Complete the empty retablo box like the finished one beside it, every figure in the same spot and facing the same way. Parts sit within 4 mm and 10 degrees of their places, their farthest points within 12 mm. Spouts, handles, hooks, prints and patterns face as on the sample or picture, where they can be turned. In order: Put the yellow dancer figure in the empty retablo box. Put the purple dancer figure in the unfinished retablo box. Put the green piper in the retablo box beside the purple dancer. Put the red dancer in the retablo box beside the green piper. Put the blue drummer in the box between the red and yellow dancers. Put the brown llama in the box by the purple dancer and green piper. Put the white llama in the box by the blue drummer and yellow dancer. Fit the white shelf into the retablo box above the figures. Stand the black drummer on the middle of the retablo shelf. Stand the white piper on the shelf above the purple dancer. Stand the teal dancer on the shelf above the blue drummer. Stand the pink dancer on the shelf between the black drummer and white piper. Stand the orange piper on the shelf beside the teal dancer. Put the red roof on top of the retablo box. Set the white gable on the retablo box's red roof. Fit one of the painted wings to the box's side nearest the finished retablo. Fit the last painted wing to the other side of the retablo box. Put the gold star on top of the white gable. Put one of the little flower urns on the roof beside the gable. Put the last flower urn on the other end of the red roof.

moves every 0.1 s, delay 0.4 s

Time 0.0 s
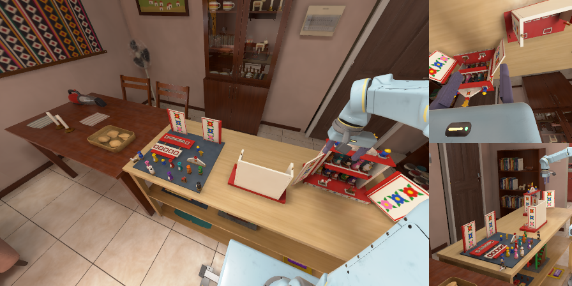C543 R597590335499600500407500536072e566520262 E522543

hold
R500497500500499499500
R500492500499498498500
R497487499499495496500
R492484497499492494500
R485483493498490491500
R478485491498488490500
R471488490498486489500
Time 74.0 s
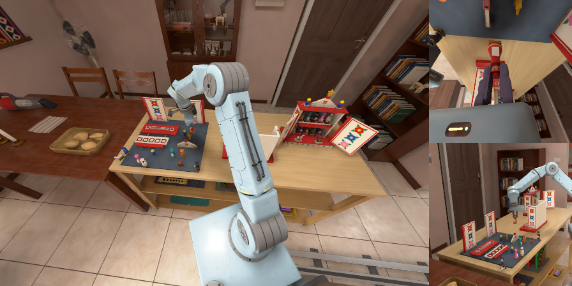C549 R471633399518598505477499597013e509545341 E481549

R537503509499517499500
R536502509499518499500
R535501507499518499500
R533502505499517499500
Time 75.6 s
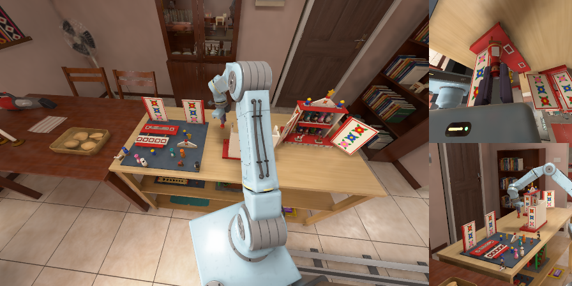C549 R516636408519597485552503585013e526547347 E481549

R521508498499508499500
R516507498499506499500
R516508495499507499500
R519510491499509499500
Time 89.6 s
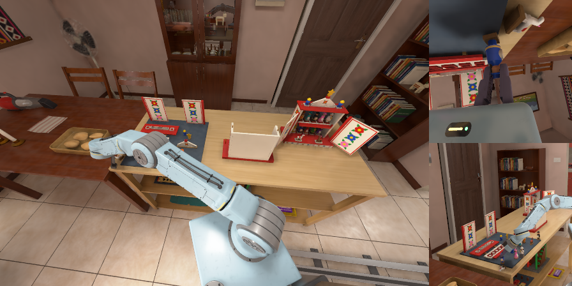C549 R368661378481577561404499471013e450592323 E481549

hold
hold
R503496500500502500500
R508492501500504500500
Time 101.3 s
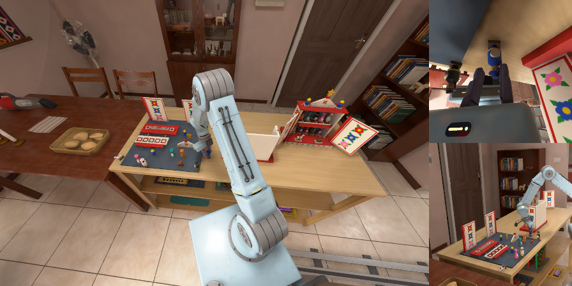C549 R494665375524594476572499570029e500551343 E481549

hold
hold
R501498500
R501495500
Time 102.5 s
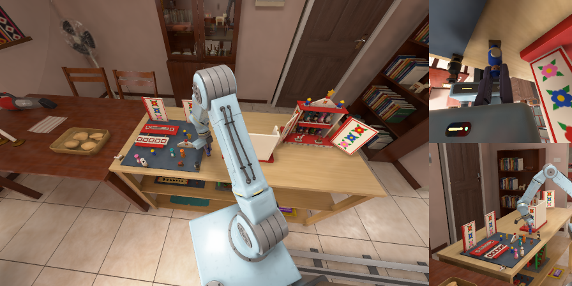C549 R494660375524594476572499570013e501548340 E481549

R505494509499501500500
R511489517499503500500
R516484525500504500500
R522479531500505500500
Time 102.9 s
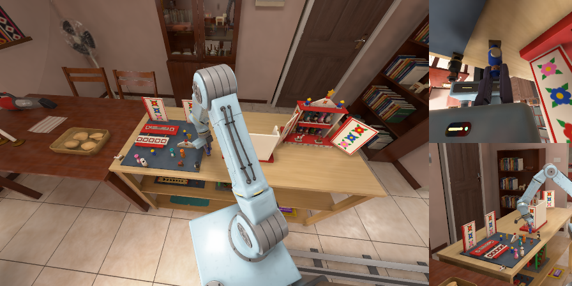C549 R494659375524594476572499570013e502547340 E481549

R528477534500506500500e521502510
R536479533500507500500
R542483528500508500500
R545488523500508500500
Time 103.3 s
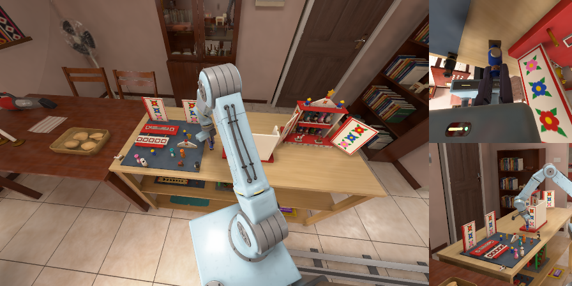C549 R499653384523594475575500566013e505547341 E481549

R548493520500508500500
R550499515500508500500
R551503510500507499500e527506510
R552506503500506499500
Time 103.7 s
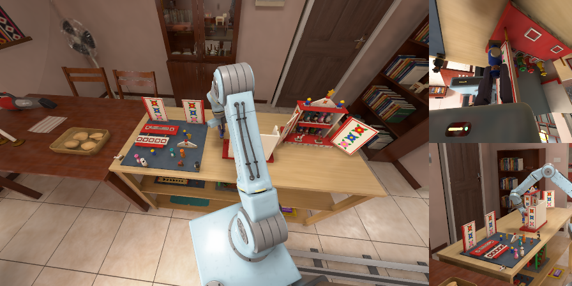C549 R516644397519594472582500558013e515548346 E481549

R551509496500506500500
R544510488500506500500
R537510482500506500500
R529512470500508500500
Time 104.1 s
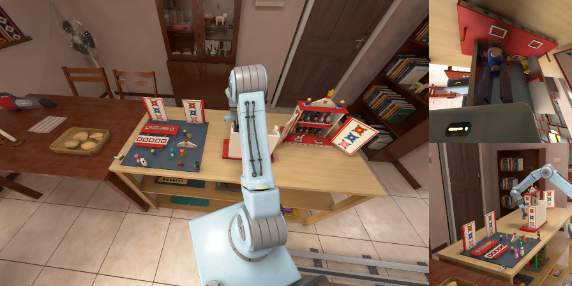C549 R538644403516594470588500548013e525551351 E481549

R522513461500510500500
R513511460500510500500
R506510465500508500500e508489489
R503507474500506500500e506492492
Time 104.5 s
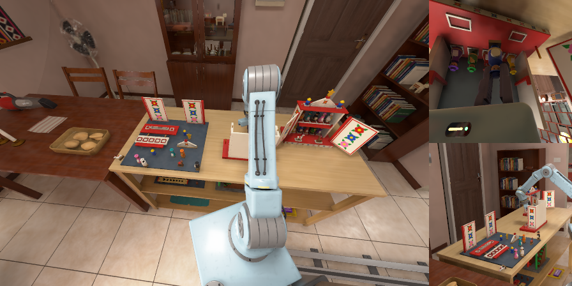C549 R556649397513594468592500539013e535551351 E481549

R501504484500504500500
R500501493
hold
hold
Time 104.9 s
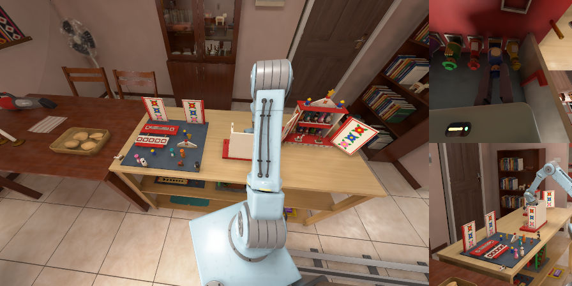C549 R562654381509594467596500526013e539546347 E481549

hold
hold
hold
hold
R500503500
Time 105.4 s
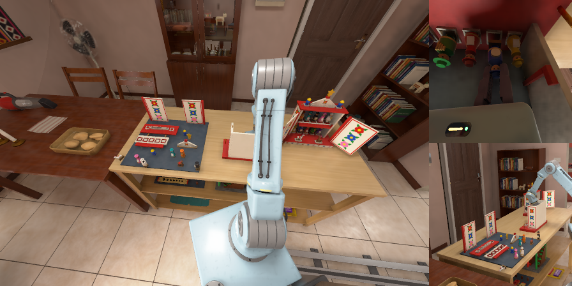C549 R562654378508594467597500524013e539544345 E481549

R500505501
R500507501499500501500
R500509500
R500510500
R499508500
R500504500
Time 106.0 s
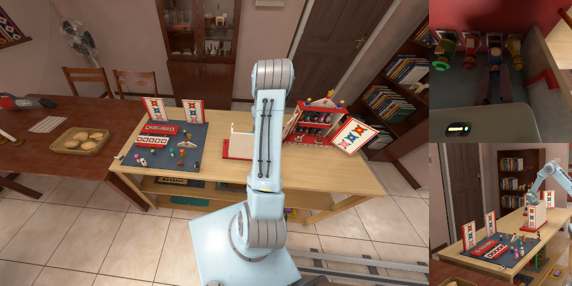C549 R562656379508594467597500524013e539545346 E481549

hold
hold
R500501500500500500510
R500501500500500499507
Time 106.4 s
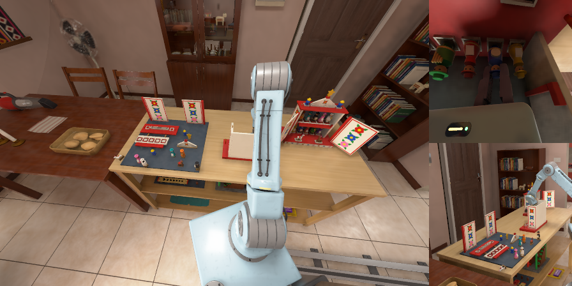C549 R562660379507594466597501524013e540548349 E481549

hold
R500501500500500500500
R500499500
R501496501
R501490502
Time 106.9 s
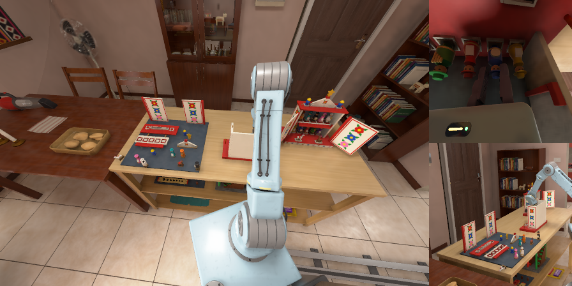C549 R562660379508594466597501524020e540548349 E481549

R501484503
R500484503
R499488503
R499493502
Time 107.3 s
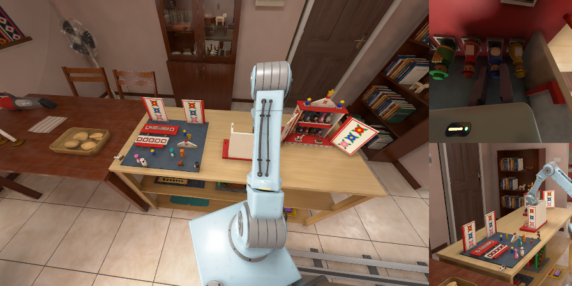C549 R562659379508594466597501524020e540547348 E481549

R500497500
hold
hold
hold
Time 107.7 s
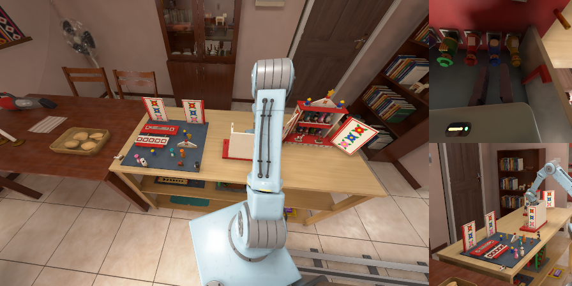C549 R562653380508594466597501524020e539545346 E481549

R497495501
R494489501501499500500
R489481502501496501500
R485473503501494502500
R479464504502492502500e494482478
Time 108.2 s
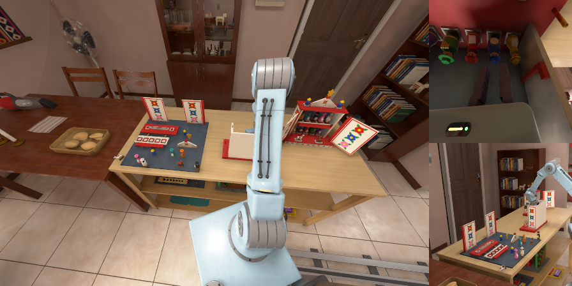C549 R562652380508594466597501524020e539544345 E481549

R475458504502490502500e493480474
R472456503502488503500e492481473
R470458503502486503508e492483474
R467462502503484503500
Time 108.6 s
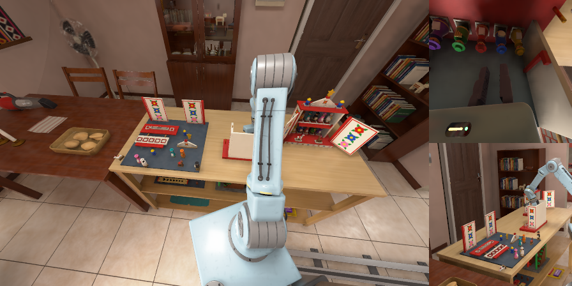C549 R557644381508594468596502529020e537540340 E481549

R464466501504484504500
R459475498503483504500
R456486496503483504500
R452499493503484504500
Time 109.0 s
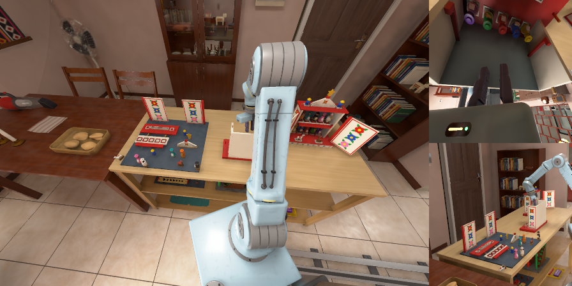C549 R545625382509596473589504546023e534531328 E481549

R452509491503485503500
R451516490503485503500
R452520489503485504500
R455524489503485504500
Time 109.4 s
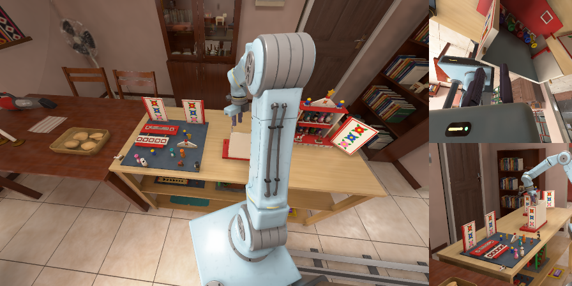C549 R528614381510598480573506568028e529526319 E481549

R456528489503485504500
R457529489503486504500
R457529489503486504500e485508511
R458530490503487503500e483511513
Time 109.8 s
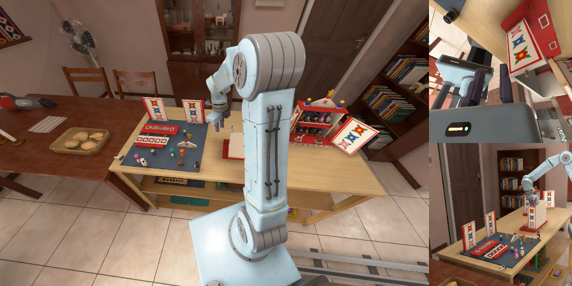C549 R507620377509599487555506583028e523526317 E481549

R458531490503487503500e480513513
R457530490503488503500
R458530491502490503500
R458530492502492502500
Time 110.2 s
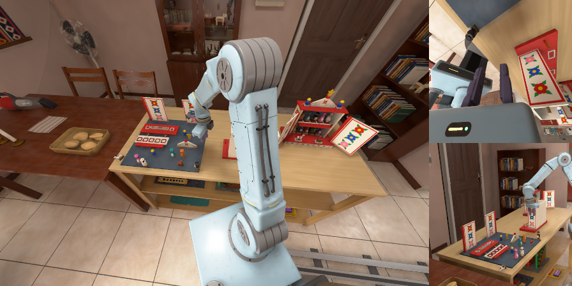C549 R487632371505600493535505593028e516529321 E481549

R459530493501493502500
R465526494501495502500
R472521496501497501500
R480514496
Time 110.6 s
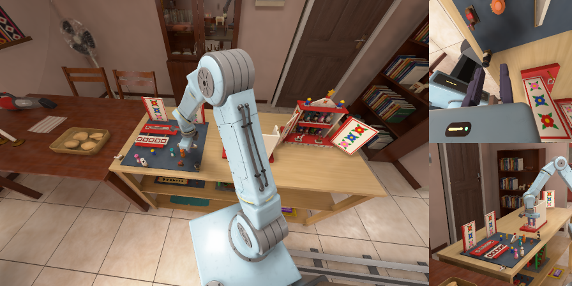C549 R469646367502600498518502598028e506535327 E481549

R488509498
R495505499
R498501500
hold
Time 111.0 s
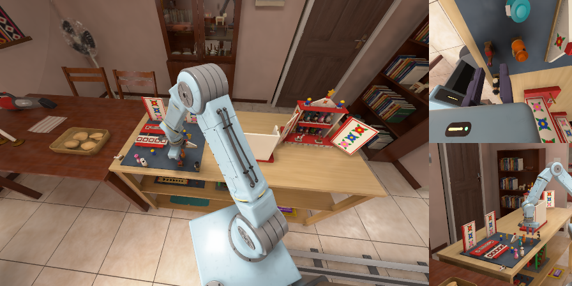C549 R453658364500600499510501599028e493544330 E481549

hold
hold
hold
hold
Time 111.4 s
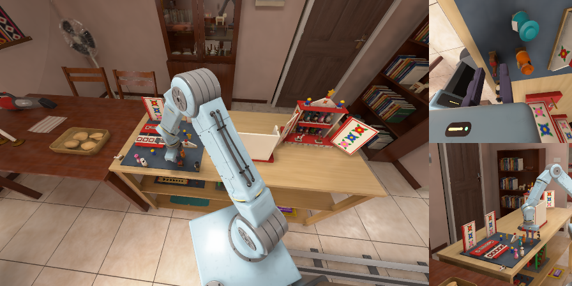C549 R450660363500600500510500599028e490546331 E481549

R502503498
R505508496
R507515493
R509519492
R506519494
R502516497
R500512498
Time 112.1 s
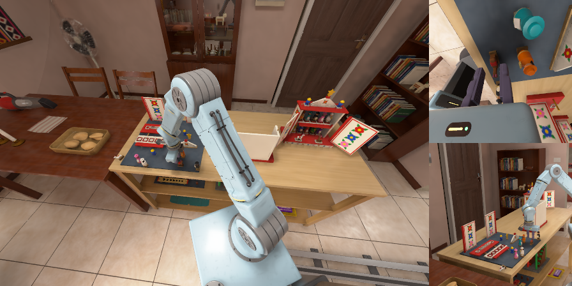C549 R451662362500600500510500599028e490546331 E481549

R500508498e500504506
R500504498e502502504
Re501500501
hold
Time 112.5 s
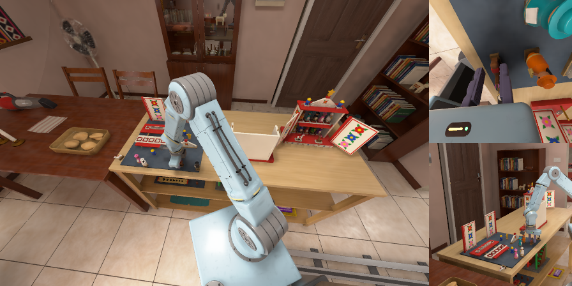C549 R453670360500600500510500599028e488549333 E481549

R500499500500500500472
hold
hold
hold
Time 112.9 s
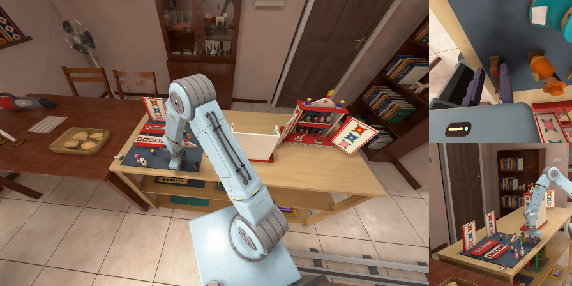C549 R453672359500600500510500599028e487551334 E481549

hold
hold
hold
R500497501
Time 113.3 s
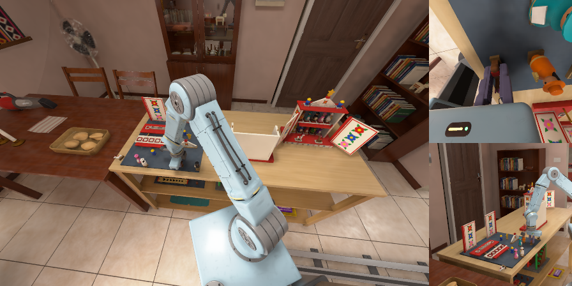C549 R453672359500600500510500599012e487551334 E481549

R500494500
R500490500
R500488500
R500489500
